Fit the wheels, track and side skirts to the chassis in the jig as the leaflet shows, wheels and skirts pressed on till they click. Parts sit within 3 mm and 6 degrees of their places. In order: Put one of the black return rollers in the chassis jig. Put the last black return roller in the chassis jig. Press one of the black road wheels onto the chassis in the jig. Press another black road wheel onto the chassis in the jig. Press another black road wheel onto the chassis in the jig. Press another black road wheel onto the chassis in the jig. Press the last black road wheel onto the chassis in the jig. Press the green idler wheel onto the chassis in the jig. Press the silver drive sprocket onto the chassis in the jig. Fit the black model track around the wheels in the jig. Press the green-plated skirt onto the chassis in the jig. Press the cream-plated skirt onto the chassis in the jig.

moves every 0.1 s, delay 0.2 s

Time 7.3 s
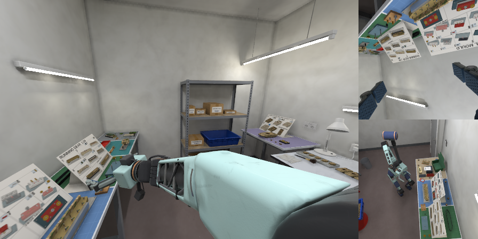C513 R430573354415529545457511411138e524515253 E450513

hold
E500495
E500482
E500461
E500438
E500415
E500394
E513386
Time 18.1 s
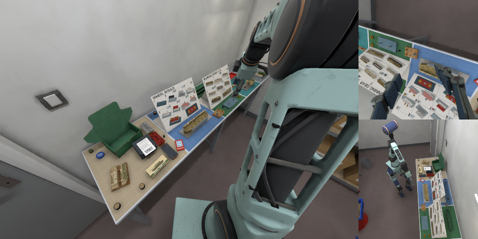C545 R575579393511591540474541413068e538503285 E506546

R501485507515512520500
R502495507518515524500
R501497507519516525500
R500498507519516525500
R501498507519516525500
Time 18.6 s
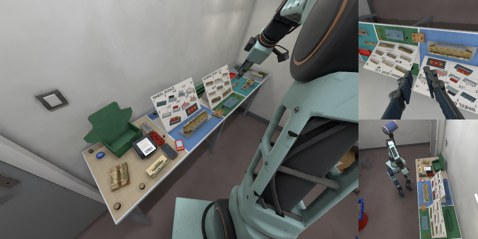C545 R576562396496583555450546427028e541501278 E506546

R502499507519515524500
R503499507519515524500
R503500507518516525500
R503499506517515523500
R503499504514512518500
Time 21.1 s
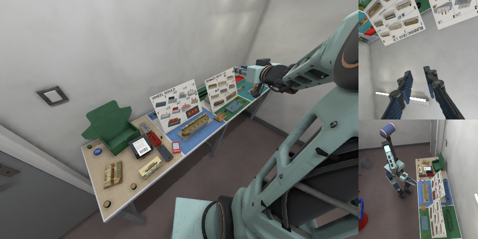C545 R577561402488528595402511485028e542500270 E506546

B519471523
B520470524
B521469526
B522468527
B523466528
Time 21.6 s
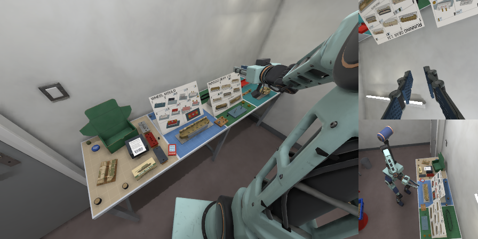C545 R577561402488528595402511485028e542500269 E506546

B524465528
B524464529
B525463530
B525463530
B525463530
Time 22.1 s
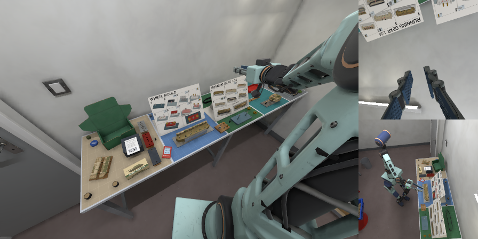C545 R577561402488528595402511485028e541500269 E506546

B526462531
B527461532
B527461532
B526461532
B526462532
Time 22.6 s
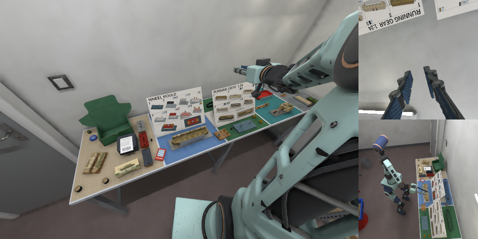C545 R577561402488528595402511485028e541500269 E506546

B526462532
B526462531
B527461531
B526462530
B525463531
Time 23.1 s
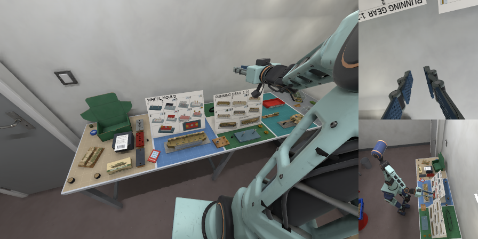C545 R577561402488528595402511485028e541500269 E506546

B525463531
B525464530
B524465528
B523466527
B522467527
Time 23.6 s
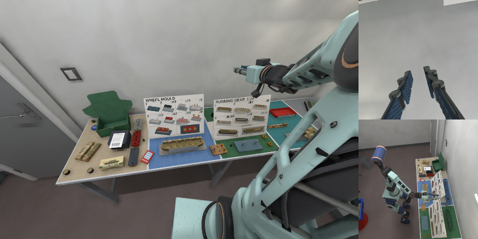C545 R577561402488528595402511485028e541500269 E506546

B521468526
B520470524
B519472523
B518473522
B517475521
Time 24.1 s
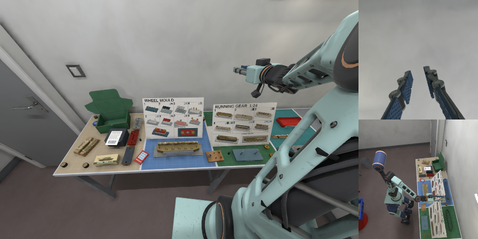C545 R577561402488528595402511485028e542500269 E506546

B516476519
B515478518
B513480516
B512482515
B510484513
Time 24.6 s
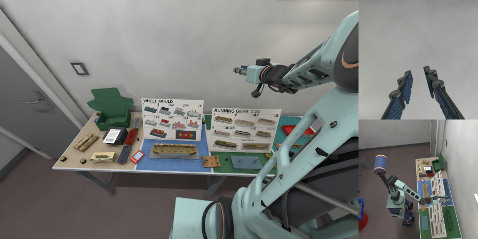C545 R577561402488528595402511485028e542500270 E506546

B509486511
B508488510
B506490508
B505492506
B504494504
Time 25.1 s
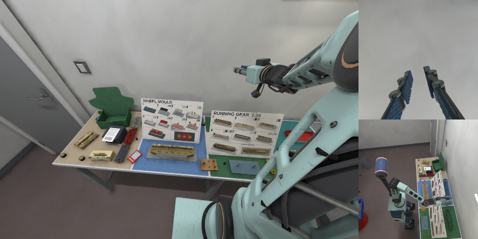C545 R577561402488528595402511484028e543500270 E506546

B502497503
hold
hold
hold
hold
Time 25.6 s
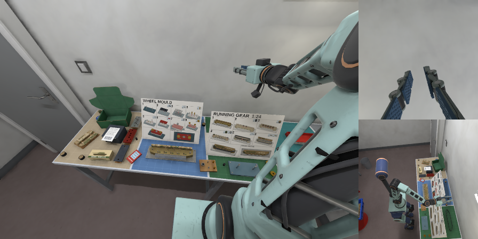C545 R577561402488528595402511484028e543500271 E506546

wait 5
R491503499500496494500
R482507498500491488500
R472511496500486481500
R465515495500483476500
R462515495500482474500
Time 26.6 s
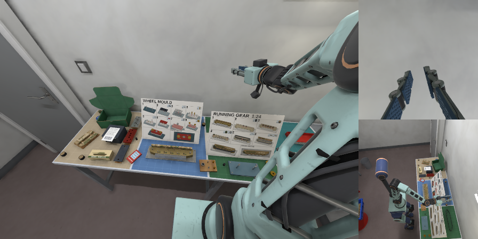C545 R573562401485530594404520478028e543500270 E506546

R460516495499481474500
R460517495499481474500
R461517494499481473500
R461516494499480473500
R461516494500480474500
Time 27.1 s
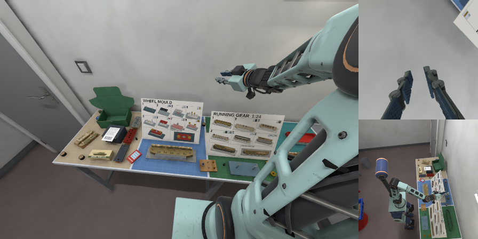C545 R553571398471541587437560451028e541499269 E506546

R455520494502478477500
R449523493503476479500
R446525493504475480500
R447525492504475481500
R447526492504474481500
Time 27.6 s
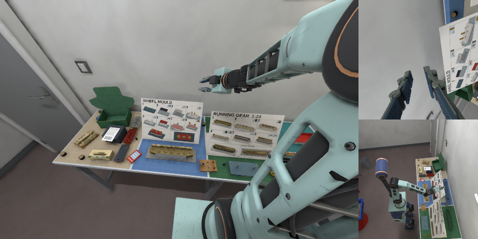C545 R529581395461555574494579439028e539499269 E506546

R447527492504474481500
R448527493505475483500
R448526492506474484500
R448528492507474485500
R449528492508474485500
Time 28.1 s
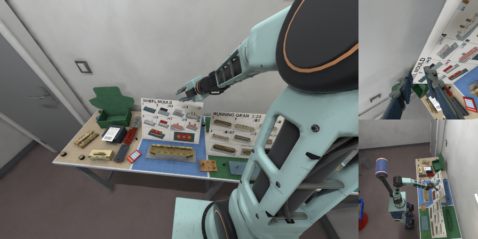C545 R499596391451565558550576457028e535501278 E506546

R449529492508473485500
R450529493507474486500
R450530492507474486500
R450530492508473487500
R450530492508473488500
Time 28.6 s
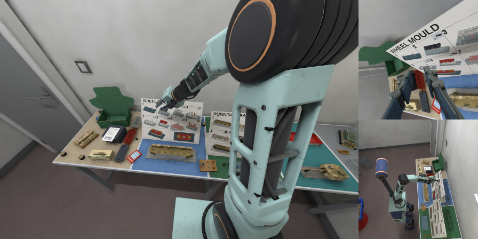C545 R471611386446573541581559501028e528507292 E506546

R451530493508474489500e471520522
R450531492509474490500e469522521
R452531493509474490500e469524519
R458532494509473490500e469527518
R464535495509472490500
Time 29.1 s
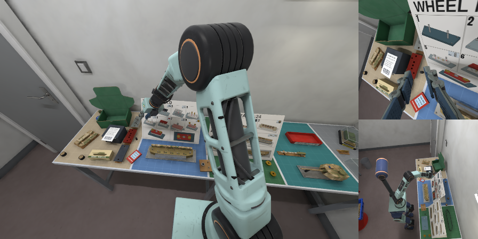C545 R443628382447581525578535551028e513517305 E506546

R472538495508475491500
R478542496508479492500
R486545498507481492500
R491545498507482493500
R497538499506485494500
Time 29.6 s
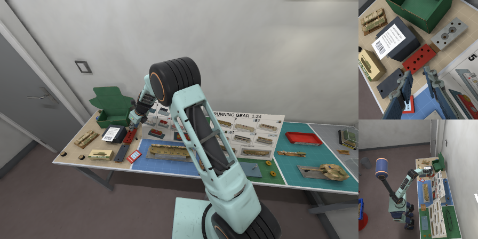C545 R425649379453587514548512587028e497533314 E506546

R500527500504489496500
R501513500502494498500
R500504500
hold
hold
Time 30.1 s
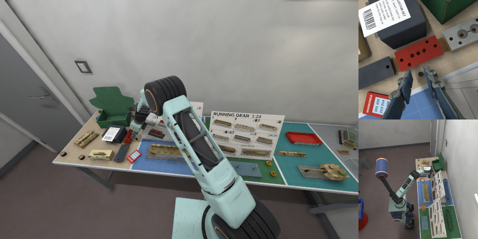C545 R422666379459591511526500597028e491546320 E506546

R501511501
R502521502
R502524501
R501518501
R500510500
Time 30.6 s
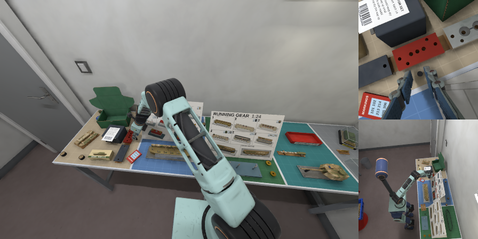C545 R422671379459591511526500597028e491549322 E506546

R500504500
hold
R500500500500500500471
hold
hold
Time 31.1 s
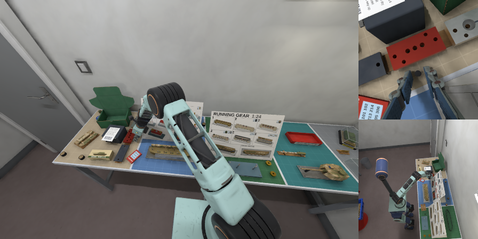C545 R423676379459591511526500597028e491552324 E506546

hold
hold
hold
hold
hold
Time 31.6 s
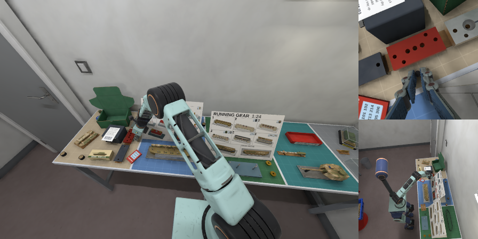C545 R423676380459591511526500597012e491552324 E506546

R500487500500501500500
R500471500500502500500e498479486
R502455500499506499500
R505448497498512497500
R519456490498519497500
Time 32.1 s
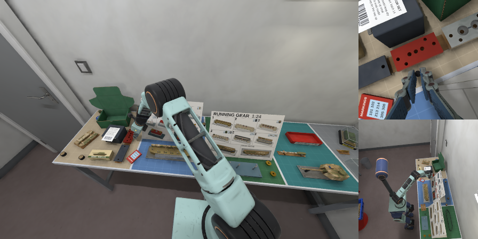C545 R423668379459591512528500596011e491548321 E506546

R535470482499525497500
R548482477499528497500
R555491473498530496500
R558498472499531497500
R558500472500531497500
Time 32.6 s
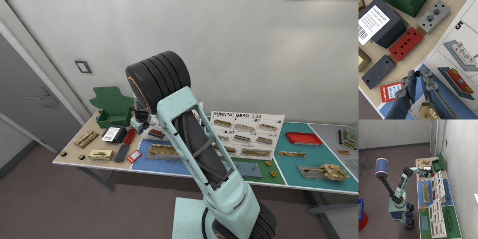C545 R439650371470592524565501576011e492526302 E506546

R557501471501531498500
R557503472502533499500
R552506475502533499500
R546509478502532499500
R530516486503526499500
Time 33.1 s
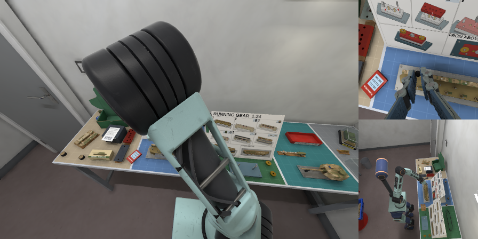C545 R470650355490592537597500526011e492515282 E506546

R516521493504519500500
R507515498503510500500
R502505499501503500500
hold
hold
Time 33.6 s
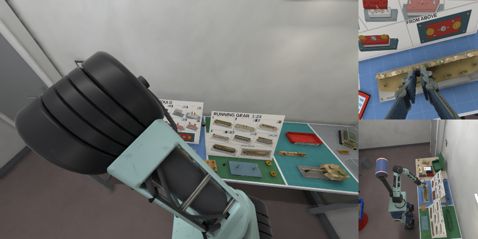C545 R482658350503590543600500491011e482520274 E506546

R500507499
R500514498
R500513499
R500508499
R500506499
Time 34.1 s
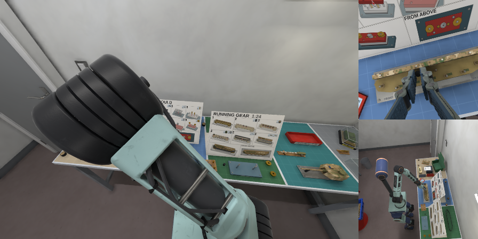C545 R481662349504590543600500491011e481521277 E506546

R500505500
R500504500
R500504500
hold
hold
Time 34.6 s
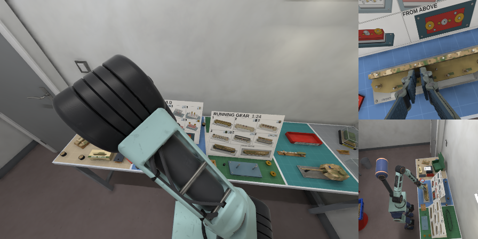C545 R481664349503590542600500491011e482523281 E506546

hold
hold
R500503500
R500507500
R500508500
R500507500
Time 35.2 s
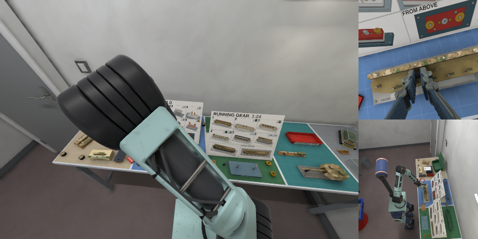C545 R481665349503590543600501491011e482523283 E506546

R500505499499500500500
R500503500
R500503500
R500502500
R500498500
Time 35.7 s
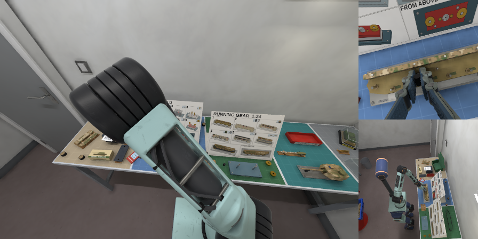C545 R481668349503591542600501491010e482525286 E506546

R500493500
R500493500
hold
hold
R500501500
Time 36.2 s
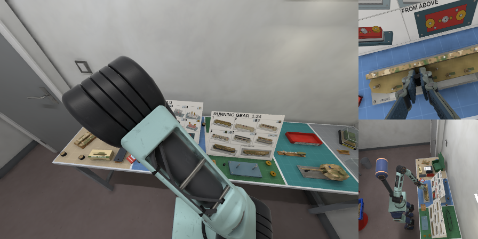C545 R481666349503591542600500491010e481524283 E506546

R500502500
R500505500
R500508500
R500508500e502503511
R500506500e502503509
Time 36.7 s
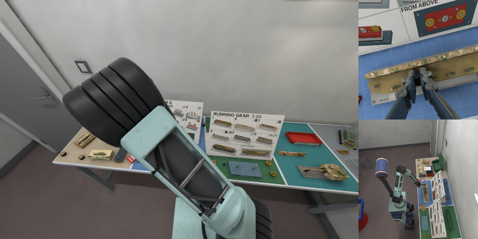C545 R481667349504591542600500491010e481524284 E506546

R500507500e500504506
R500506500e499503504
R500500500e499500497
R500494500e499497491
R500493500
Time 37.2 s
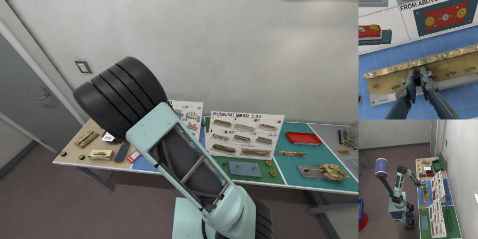C545 R481668350503591542600501491010e482525287 E506546

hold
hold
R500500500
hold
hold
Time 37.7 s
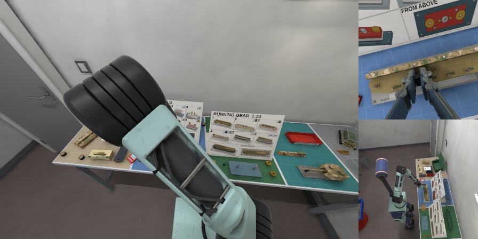C545 R481666349504591542600500491010e482523284 E506546

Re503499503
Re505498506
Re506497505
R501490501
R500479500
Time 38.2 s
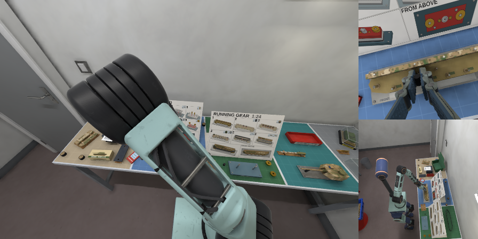C545 R481666349504591542600500491010e483523285 E506546

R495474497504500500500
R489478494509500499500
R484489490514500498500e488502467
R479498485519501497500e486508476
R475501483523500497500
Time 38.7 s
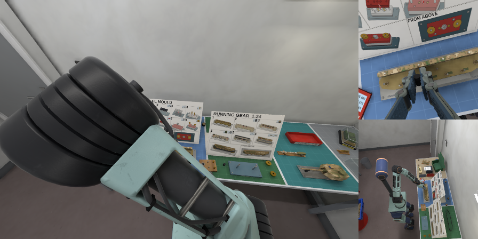C545 R479657348503588547600501491010e480520270 E506546

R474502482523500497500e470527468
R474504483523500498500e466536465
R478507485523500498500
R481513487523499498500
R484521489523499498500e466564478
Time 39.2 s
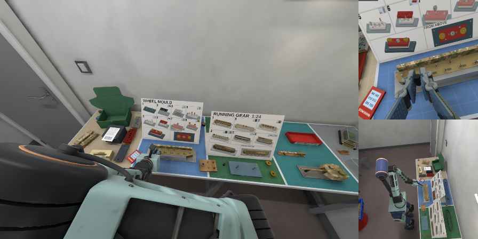C545 R466657339508563577600500490010e467532254 E506546

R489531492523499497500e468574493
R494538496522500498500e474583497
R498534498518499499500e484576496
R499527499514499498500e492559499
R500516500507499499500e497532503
